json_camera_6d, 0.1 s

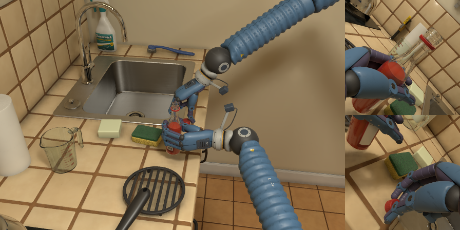R 52 17 1176, 1 82 57, -99 9 -12, 24, tips 15 22 145, 24 60 142, 6 62 142, -10 36 57. L -6 21 1056, -64 -41 65, 76 -43 48, 8, tips 7 -32 146, 22 -59 138, 6 -52 140, -10 -64 138. Camera 747, 0 -82 -58
{"right": {"position": [0.052, 0.017, 1.176], "rotation": [0.144, 0.561, -0.815, -0.990, 0.087, -0.115], "gripper": 0.024, "thumb": [0.015, 0.022, 0.145], "index": [0.024, 0.060, 0.142], "middle": [0.006, 0.062, 0.142], "ring": [-0.010, 0.036, 0.057]}, "left": {"position": [-0.006, 0.021, 1.056], "rotation": [-0.080, -0.804, -0.590, 0.761, -0.431, 0.485], "gripper": 0.008, "thumb": [0.007, -0.032, 0.146], "index": [0.022, -0.059, 0.138], "middle": [0.006, -0.052, 0.140], "ring": [-0.010, -0.064, 0.138]}}

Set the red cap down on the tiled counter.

{"right": {"position": [0.051, 0.038, 1.191], "rotation": [0.149, 0.564, -0.812, -0.989, 0.090, -0.119], "gripper": 0.009, "thumb": [0.016, 0.032, 0.145], "index": [0.023, 0.055, 0.140], "middle": [0.006, 0.057, 0.140], "ring": [-0.009, 0.035, 0.058]}, "left": {"position": [-0.006, 0.031, 1.063], "rotation": [-0.085, -0.807, -0.585, 0.755, -0.435, 0.491], "gripper": 0.000, "thumb": [0.010, -0.060, 0.140], "index": [0.020, -0.045, 0.134], "middle": [0.006, -0.041, 0.136], "ring": [-0.010, -0.059, 0.137]}}
